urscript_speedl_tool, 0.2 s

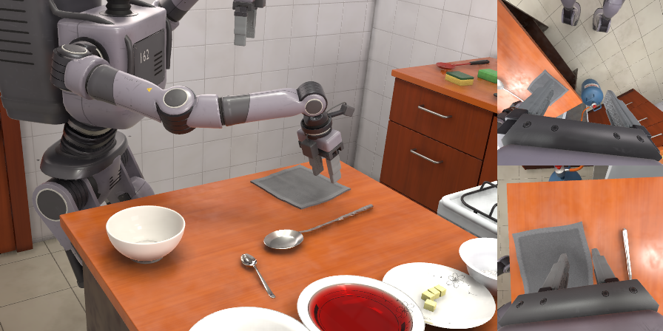R 215 586 1311, 28 93 23, 67 -2 -75, 44. L 7 328 1563, 0 100 0, 22 0 97, 94. Camera 650, 2 40 92, 100 -5 0

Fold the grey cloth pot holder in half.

speedl(in_tool([-0.045, 0.000, 0.089, 0.00, 0.01, 0.04]), a=5) # right
rq_move(135) # right
speedl(in_tool([0.000, 0.000, 0.000, 0.00, 0.00, 0.00]), a=5) # left
rq_move(0) # left
